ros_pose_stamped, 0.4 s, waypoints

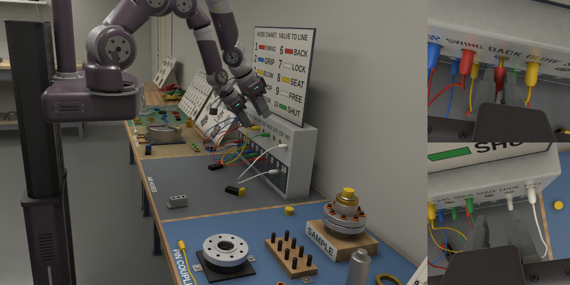R 548 -94 287, 54 1 -84, 1 -100 0, 30. L 575 99 194, 59 1 -81, 2 -100 0, 14. Base. Camera 23 -1125 550, 31 90 -31, 95 -31 4
right_pose: {position: {x: 0.5479, y: -0.0937, z: 0.2873}, orientation: {x: -0.960, y: -0.006, z: -0.280, w: 0.002}}
right_gripper: {position: 0.0296}
left_pose: {position: {x: 0.5746, y: 0.0989, z: 0.1944}, orientation: {x: -0.951, y: -0.007, z: -0.308, w: 0.002}}
left_gripper: {position: 0.0136}
base: {forward: 0.0000, left: 0.0000, turn_left: 0.000}

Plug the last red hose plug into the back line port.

right_pose: {position: {x: 0.5475, y: -0.0937, z: 0.2874}, orientation: {x: -0.960, y: -0.006, z: -0.280, w: 0.002}}
left_pose: {position: {x: 0.5845, y: 0.0995, z: 0.1961}, orientation: {x: -0.951, y: -0.008, z: -0.310, w: 0.001}}
left_gripper: {position: 0.0003}
base: {forward: 0.0001, left: 0.0000, turn_left: 0.000}
